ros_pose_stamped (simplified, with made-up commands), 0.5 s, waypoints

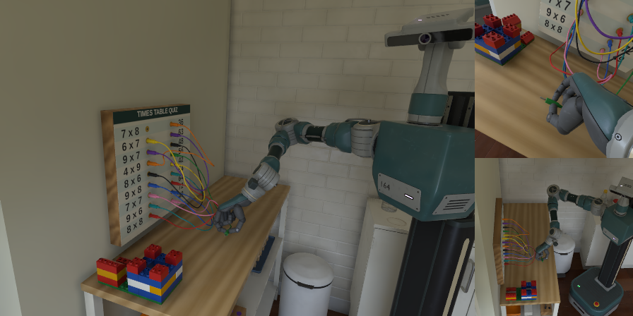R 488 -215 50, 12 32 -94, 87 -48 -5, 0, tips 18 35 106, 19 56 108, 7 45 62, -10 42 56, -22 41 51. Base. Camera 667 543 511, -24 -93 -26, -97 24 5
pose: {position: {x: 0.4885, y: -0.2151, z: 0.0496}, orientation: {x: -0.851, y: -0.496, z: -0.135, w: 0.108}}
gripper: {position: 0.0000}
thumb: {thumb_x: 0.0176, thumb_y: 0.0353, thumb_z: 0.1061}
index: {index_x: 0.0186, index_y: 0.0556, index_z: 0.1084}
middle: {middle_x: 0.0068, middle_y: 0.0448, middle_z: 0.0621}
ring: {ring_x: -0.0097, ring_y: 0.0418, ring_z: 0.0559}
little: {little_x: -0.0218, little_y: 0.0414, little_z: 0.0506}
base: {forward: 0.0000, left: 0.0000, turn_left: 0.000}

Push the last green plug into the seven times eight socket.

pose: {position: {x: 0.5235, y: -0.2181, z: 0.1673}, orientation: {x: -0.926, y: -0.261, z: -0.205, w: 0.179}}
gripper: {position: 0.0001}
thumb: {thumb_x: 0.0185, thumb_y: 0.0416, thumb_z: 0.1032}
index: {index_x: 0.0202, index_y: 0.0481, index_z: 0.1045}
middle: {middle_x: 0.0068, middle_y: 0.0448, middle_z: 0.0620}
ring: {ring_x: -0.0107, ring_y: 0.0433, ring_z: 0.0554}
little: {little_x: -0.0214, little_y: 0.0414, little_z: 0.0506}
